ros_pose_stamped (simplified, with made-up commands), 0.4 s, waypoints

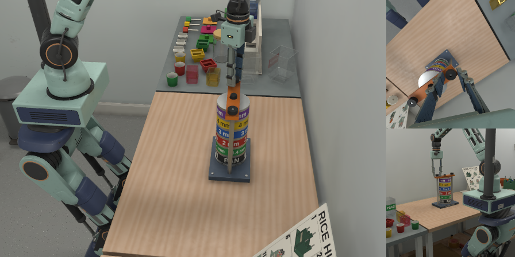R 552 35 283, 0 0 -100, 38 92 0, 39. Base. Camera 568 -1011 934, -11 76 -64, 99 12 -2
pose: {position: {x: 0.5518, y: 0.0353, z: 0.2828}, orientation: {x: 0.195, y: 0.981, z: -0.002, w: 0.001}}
gripper: {position: 0.0391}
base: {forward: 0.0000, left: 0.0000, turn_left: 0.000}

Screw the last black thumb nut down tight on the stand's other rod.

pose: {position: {x: 0.5519, y: 0.0357, z: 0.2832}, orientation: {x: 0.154, y: 0.988, z: -0.002, w: 0.001}}
gripper: {position: 0.0001}
base: {forward: 0.0000, left: -0.0001, turn_left: 0.000}
